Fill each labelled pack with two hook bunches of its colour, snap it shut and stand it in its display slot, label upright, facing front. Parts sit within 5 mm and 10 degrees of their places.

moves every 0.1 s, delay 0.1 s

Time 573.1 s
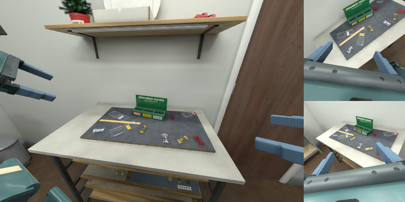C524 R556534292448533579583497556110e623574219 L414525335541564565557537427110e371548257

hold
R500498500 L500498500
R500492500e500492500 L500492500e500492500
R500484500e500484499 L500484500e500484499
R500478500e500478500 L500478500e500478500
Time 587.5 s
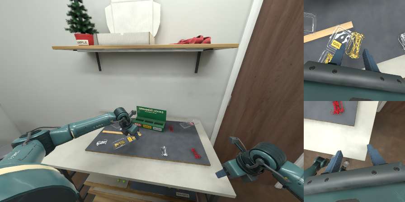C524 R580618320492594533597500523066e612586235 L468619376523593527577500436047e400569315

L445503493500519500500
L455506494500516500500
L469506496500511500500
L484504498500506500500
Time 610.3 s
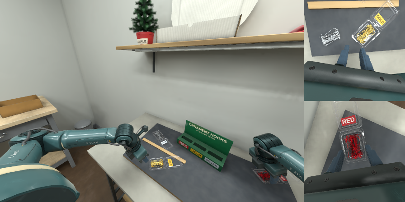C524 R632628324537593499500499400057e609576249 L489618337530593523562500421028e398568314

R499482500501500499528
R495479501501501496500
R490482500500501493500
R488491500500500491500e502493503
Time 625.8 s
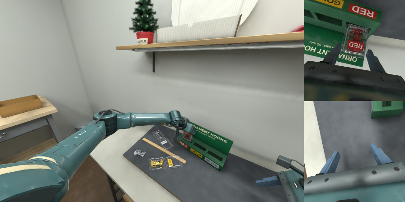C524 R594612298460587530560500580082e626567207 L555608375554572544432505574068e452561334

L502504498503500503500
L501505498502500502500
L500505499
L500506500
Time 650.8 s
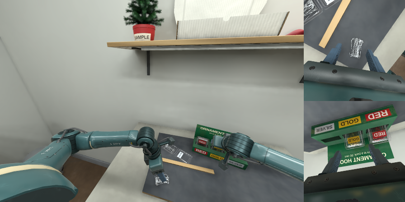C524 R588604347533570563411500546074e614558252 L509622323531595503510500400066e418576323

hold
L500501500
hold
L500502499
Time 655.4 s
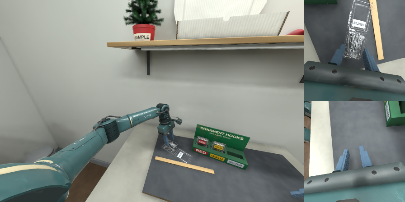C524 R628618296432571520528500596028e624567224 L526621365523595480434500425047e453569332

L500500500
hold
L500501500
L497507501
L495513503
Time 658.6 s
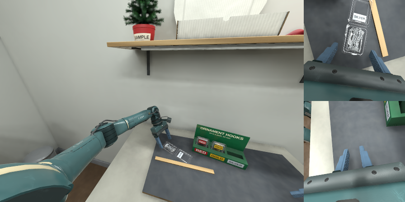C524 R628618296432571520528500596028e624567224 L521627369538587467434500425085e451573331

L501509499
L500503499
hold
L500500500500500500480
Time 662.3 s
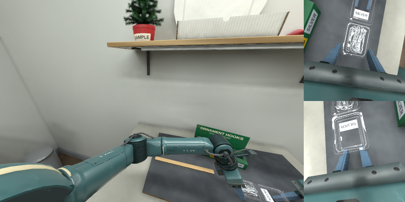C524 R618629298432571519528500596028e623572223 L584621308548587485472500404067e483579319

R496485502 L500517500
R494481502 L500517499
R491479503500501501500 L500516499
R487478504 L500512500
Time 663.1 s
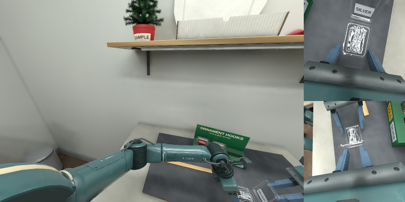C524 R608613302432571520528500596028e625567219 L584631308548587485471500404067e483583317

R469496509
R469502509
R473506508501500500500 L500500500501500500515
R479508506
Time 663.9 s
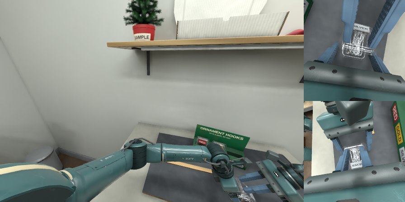C524 R587615308432571520529500596028e624569222 L583631308548587486472500404082e482583317

R493512502 L486474505
R494513502 L484471505
R495514501 L484472504
R497512501 L488478503
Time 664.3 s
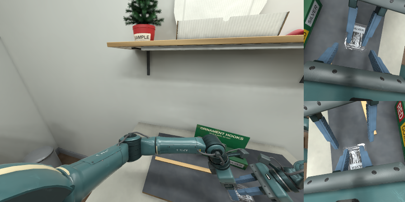C524 R583621309432571520529500596028e623572223 L578620310548587486472501404082e477579322

R498509500 L492485502
R499506500 L496493501499500500500
R500505500 L499498501
R500507500
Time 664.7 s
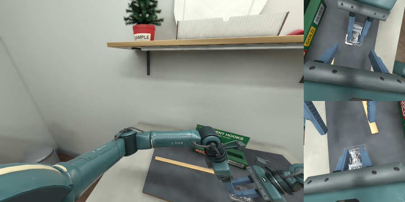C524 R582624309432570521529499596028e622573224 L574613311548587486472500404082e473577325

R500508500
hold
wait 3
L501501502
hold
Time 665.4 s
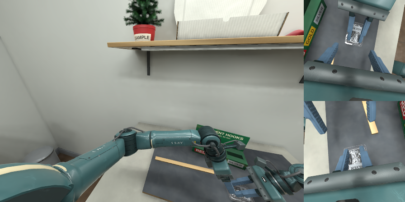C524 R583624309432570521529499596028e622574224 L574613311548587486472500404082e474577325

hold
hold
R505501498 L492498503
R512494496499500499540 L482495506
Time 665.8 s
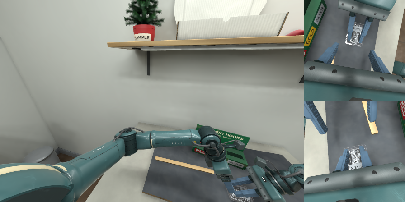C524 R583624309432570521529499596028e622574224 L573613311548587486472500404082e474577325

R524490493500500499540 L469493509
R532489491500500499540 L459492510
R531496491500500500540 L452495513
R524501494500500500537 L450500514
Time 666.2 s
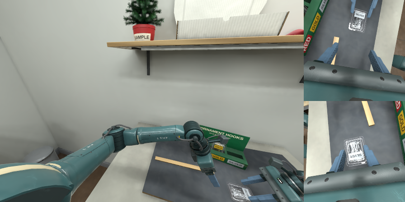C524 R593621306432571520529500596052e623571221 L558610315548586486472500404082e461576329

R514503496 L450504514
L453507513
L462508510
L473507507
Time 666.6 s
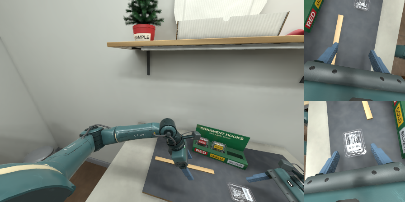C524 R598622304432571520529500596085e624571220 L537612321548586486472500404082e439576329

L487504503
L496502501
hold
hold
hold
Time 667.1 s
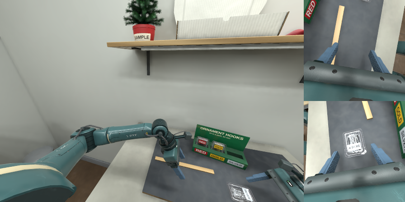C524 R598622304432571520529500596085e624571220 L532613322548587485472500404082e432576328

L500500500501500500500
R499504500
R496511501
R494517501
R494519500
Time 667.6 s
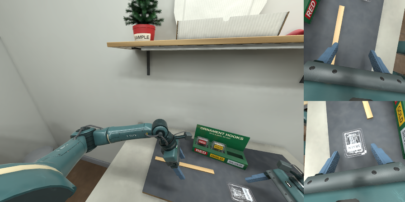C524 R597625305432571520529500596085e623573221 L532613322548587486472500404082e432576328

R496514500
R498507500
hold
hold
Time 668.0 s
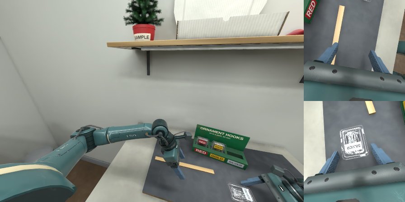C524 R596630305432571520529500596085e622574221 L532613322548587486472500404082e432576328

R500500500500500500481
hold
hold
hold
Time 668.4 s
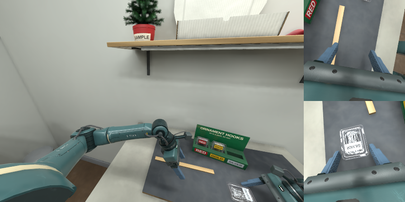C524 R596630305432571520529500596068e622574221 L532613322548587486472500404082e432576328

R500500500500500500496
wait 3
R500488501
R501476502501499499500
R503472506503495493500
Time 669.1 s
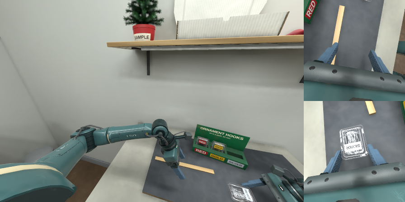C524 R596628305432571520529500596068e622573221 L532613322548587486472500404082e432576328

R505473512506490486500e504482509
R508477519510485479500e502481516
R510481524513482474500e500483518
R511483526514481472500
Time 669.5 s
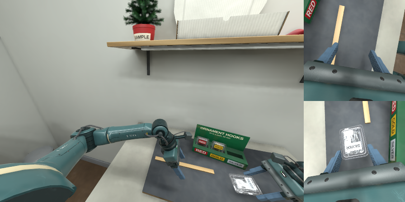C524 R598615311449584519509483598068e624565227 L532613322548587486472500404082e432576328

R512484527514480471500
R513485529514480471500
R512487529514480471500
R512487529515480471500
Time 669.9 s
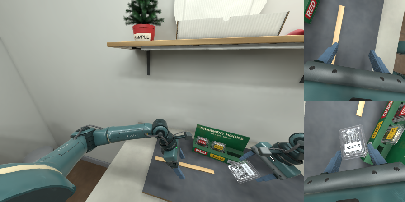C524 R604609323482594528470468590068e623559234 L532613322548587486472500404082e432576328

R511487528515480471500
R511488529515480470500
R510489529514481471500
R509490527513482474500
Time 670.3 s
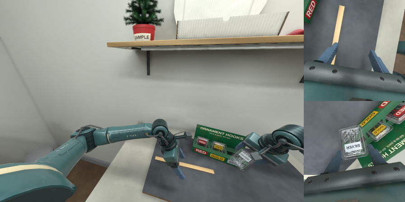C524 R608604334509589545435471571068e622557237 L532613322548587486472500404082e432576328

R507491524512484477500
R505494518509488482500
R503497511506492488500
R501499506503496494500
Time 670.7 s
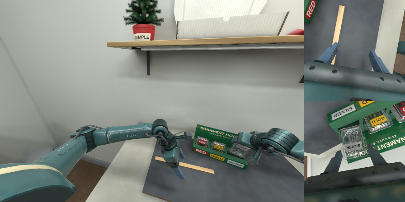C524 R612600344526573563414488549068e621557239 L532613322548587486472500404082e432576328

hold
hold
R501500499
hold
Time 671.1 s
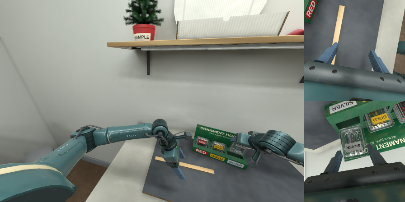C524 R612600346527570566412491546068e621557239 L532613322548587486472500404082e432576328

R500502499
R500504499
R500506499501500500500
R500506499
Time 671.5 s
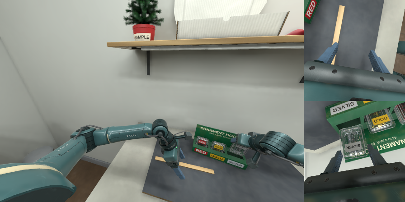C524 R612602345527570566412491546068e621558239 L532613322548587486472500404082e432576328

R500506500
R499506500500499501500
R499505500
R501504499500500500500
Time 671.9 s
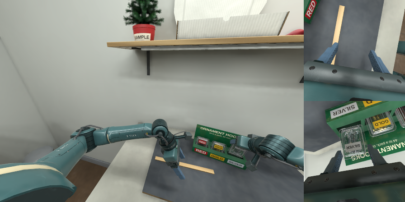C524 R612604345526570566411490545068e621559238 L532613322548587486472500404082e432576328

R502503499
R501503500499500498500
R499503501499500496500
R497503502498500496500
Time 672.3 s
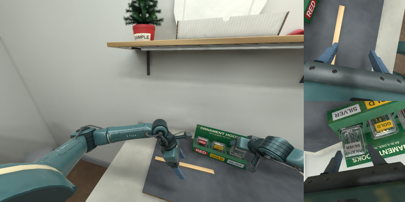C524 R612606345529570566411493545068e621560239 L532613322548587486472500404082e432576328

R497504501498500496500
R498504501498500496500
R498506500
R499507500
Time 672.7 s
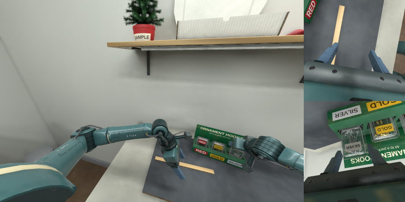C524 R611607346532570564411499546068e620560241 L532613322548587486472500404082e432576328

R500507500
R500505500
R499506500
R499506500
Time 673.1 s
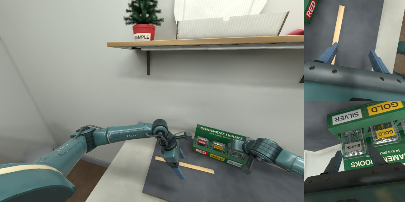C524 R611610346532570564411499546068e619561241 L532613322548587486472500404082e432576328

R500506500
R500505500
R500505500
R500505500
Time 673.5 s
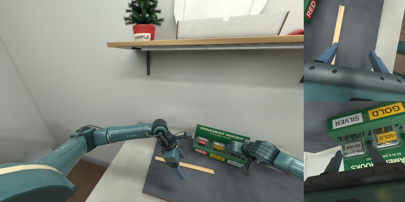C524 R611612346532570564411499546068e619563242 L532613322548587486472500404082e432576328

R500504500500500500510
R500502500500500500505
hold
hold
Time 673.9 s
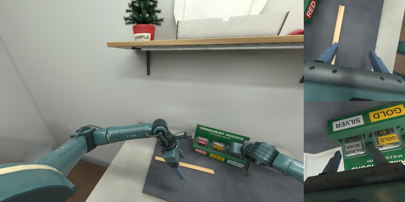C524 R611614346532570564411499546073e619563242 L532613322548587486472500404082e432576328

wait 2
R496492493
R493484486500500500512
R491476480499500500500
R489472477498500501500
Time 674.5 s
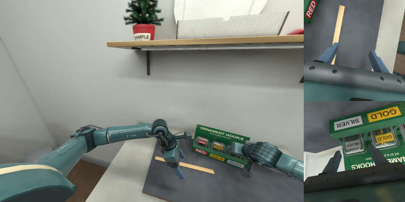C524 R609609342532570564411499546082e621560238 L532613322548587486472500404082e432576328

R488466474493501504500
R487461473489501506500
R488467476488500506500
R491477481489500505500
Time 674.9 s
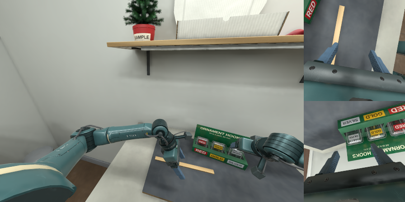C524 R604596332529577557411499546085e623554235 L532613322548587486472500404082e432576328

R495488489493500503500
hold
hold
hold
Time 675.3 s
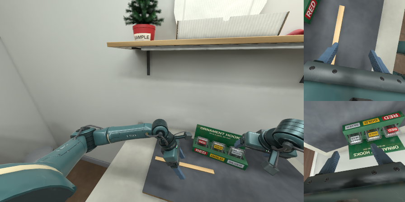C524 R601589326525584549411499546085e624550234 L532613322548587486472500404082e432576328

hold
hold
hold
hold
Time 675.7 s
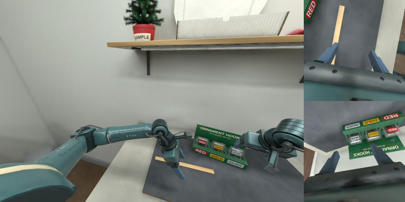C524 R601589326525584549411499546085e624550234 L532613322548587486472500404082e432576328

hold
hold
hold
hold
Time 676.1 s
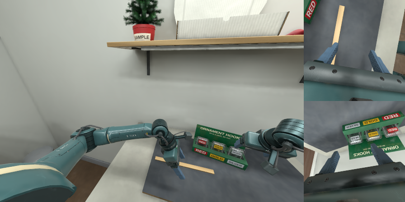C524 R601590326525584549411499546085e624550234 L532613322548587486472500404082e432576328

done
